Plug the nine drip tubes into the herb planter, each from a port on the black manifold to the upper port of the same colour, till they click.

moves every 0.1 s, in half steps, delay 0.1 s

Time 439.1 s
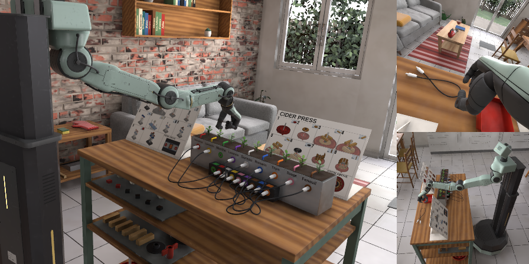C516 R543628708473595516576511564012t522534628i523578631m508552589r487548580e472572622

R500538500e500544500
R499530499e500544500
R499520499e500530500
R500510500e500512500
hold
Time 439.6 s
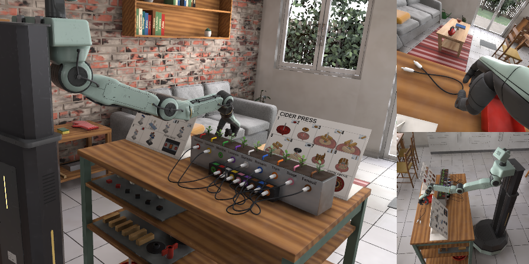C516 R543636708473595516576511564012t522534628i523578631m508552589r487548580e472581622

hold
hold
R499506501496494496500
R496514502491488489500
R493518502488484483500
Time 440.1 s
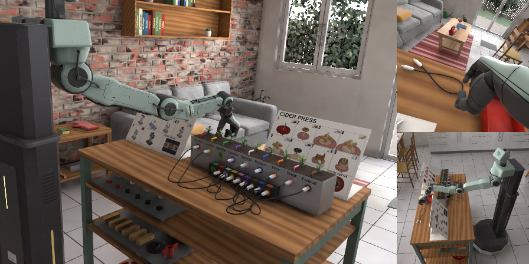C516 R543637708476596511573510567012t522534628i523578631m508552589r487548580e471581623

R490524504485480481500
R492532506485472478500
R494538506488466478500
R494540506492466479500
R497536506497472480500
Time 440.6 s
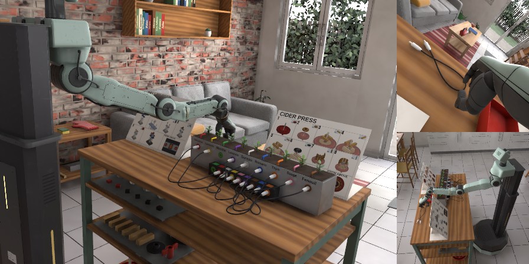C516 R542646709495600496554506584012t522534628i523578631m508552589r487548580e468582625

R496536504500484486500
R496532504501494490500
R496528502503500494500
R497520500503502497500
R497512500501502499500
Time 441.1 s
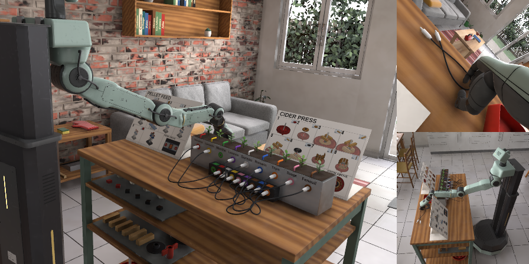C516 R541654710504600497549500587012t522534628i523578630m508552589r487548580e465589624

hold
hold
Rt500503500i500497501
Rt500504500i500496501
Rt500504500
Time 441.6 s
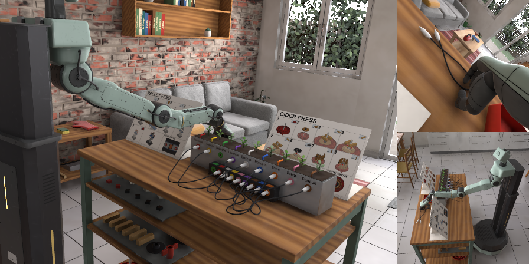C516 R541654710505600498549499587008t522537629i524576630m508552589r487548580e465589624

Rt500503500i500496501
Ri500496501
Rt500502500i500496501
Rt500502500i500496501
Rt500503500i500496501
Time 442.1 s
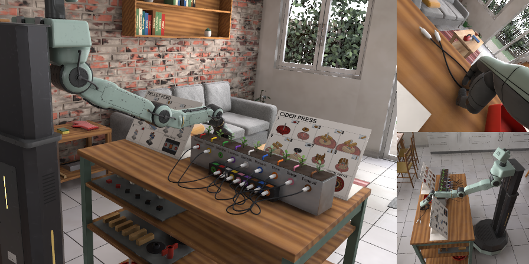C516 R541654710505600498549499587002t522540629i524570630m508552589r487548580e465589624

Rt500504500i500496501
Rt500504500i501496501
Rt500504500i501496500
Rt500504500i500496500
Rt500504500
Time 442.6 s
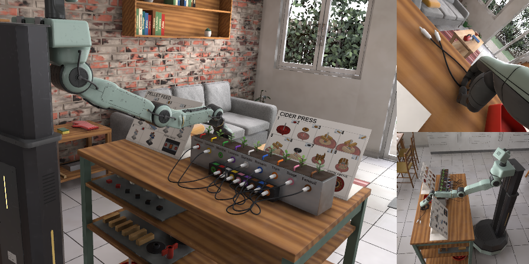C516 R541654710505600498549500587000t522546629i525564630m508552589r487548580e465589624

Rt500504500i500496500
Rt500505500
Rt501504498i501497499
Rt502512493i502490494m500500497r500500497
R500500497499500501500t503519488i504483489m500500496r500500496
R503482497496496504500t503521487i504482488
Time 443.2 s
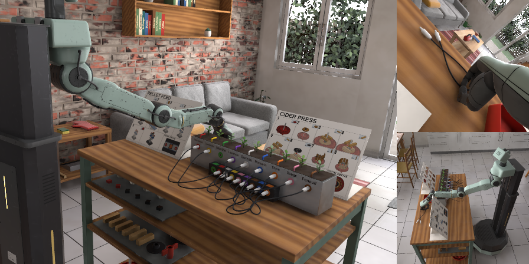C516 R541654710504600497549500587000t522547630i525563630m508553587r487549577e465589624

R507464496499504510500m500500496r500500497
R508448494502520518500i504482488m500500496r500500497
R505450491505532524500m500500496r500500497
R507452493509538525500m500500496r500501497
R507454493513536527500m500500496r500501497
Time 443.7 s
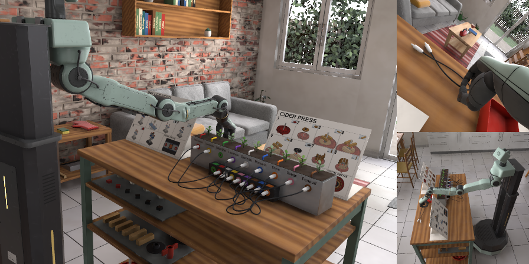C516 R542642708487599502565508576000t522547630i525563631m508553581r487549572e469582625

R508450494518530525500m500500497r500501497
R507442493516516515500m500501497r500501497
R504428493507498498500
R498418496500488489500r500501498
R496416499497484486500r500502499
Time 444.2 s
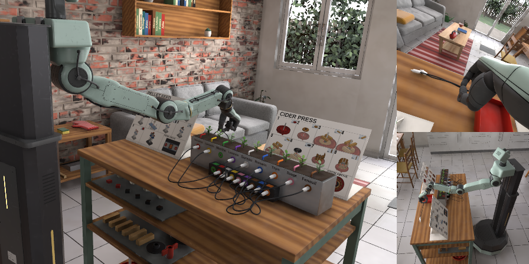C516 R543624707480597513571505570000t522547630i525563631m508554576r487551568e471584622

R492418500497482486500
R492418500498482487500
R490418502498484490500
R489416500498484490500
R489418500498484490500
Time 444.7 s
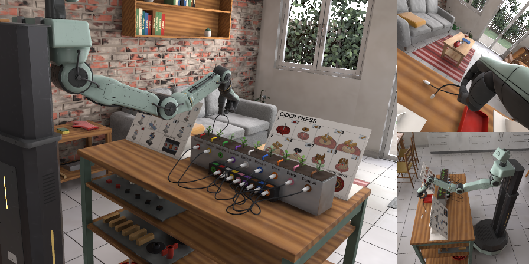C516 R541601707491599509560498580000t522547630i525563631m508554576r487552568e472579624

R490422502498486490500
R492434500498488493500
R494448500500490494500
R497468500500494497500t503521486
R497488500
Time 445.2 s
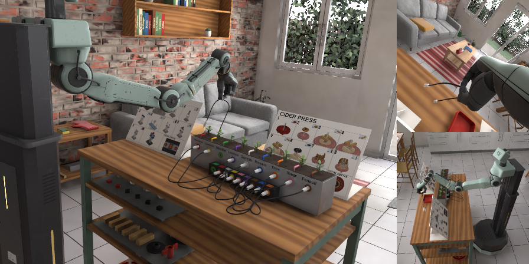C516 R539585707497600508551495586000t522547630i525563631m508554576r487552568e473572625

hold
R500500500500500500500
hold
hold
R500496500
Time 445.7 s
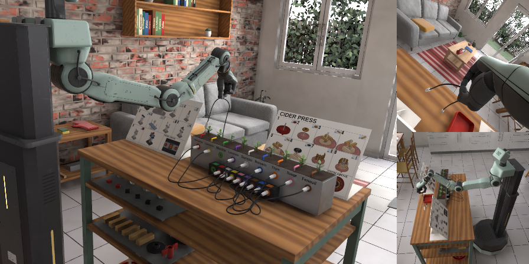C516 R539584707497600508551495586000t522547630i525563631m508554576r487552568e473572626

R500488500e500488500
R500476500e500476500
R500466500e500466500
R499458499e500460500
R500448500e500452500
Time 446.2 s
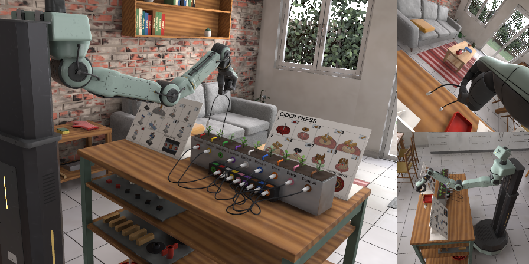C516 R539577707497600508551495586000t522548630i525563631m508554576r487552568e473564626

R500450500e501454501
R500462500e500462500
R500466500e500464500
R500464500e500464500
R500464500e500466500
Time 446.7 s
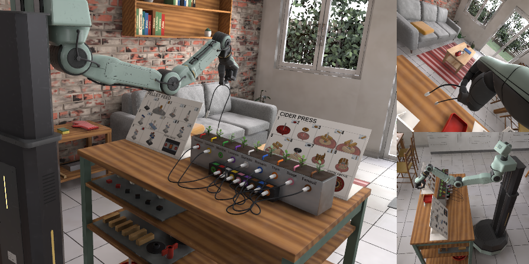C516 R539565707497600508551495586000t522548630i525563631m508554576r487552568e473553626

R499468499e500468500
R499464499e499464499
R500456500e500458500
R500460500e500462500
R500468500e500466500
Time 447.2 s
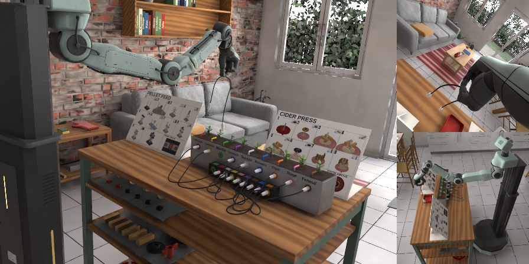C516 R539555707497600508551495586000t522548630i525563631m508554576r487552568e473543626

R500466500e500464500
R500460500e500462500
R500462500e500464500
R500466500e500466500
R500466500e500466500
